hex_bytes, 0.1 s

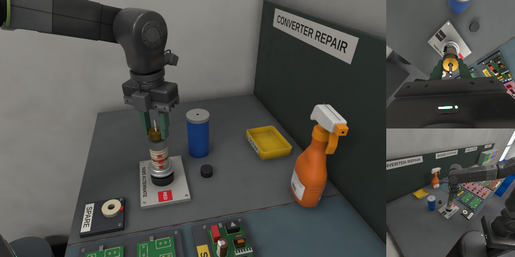R -98 337 489, 0 100 0, 91 0 -41, 36. Base. Camera 1434, -2 56 83, 100 4 0

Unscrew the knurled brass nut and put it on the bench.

800800800801800590FFF800800800
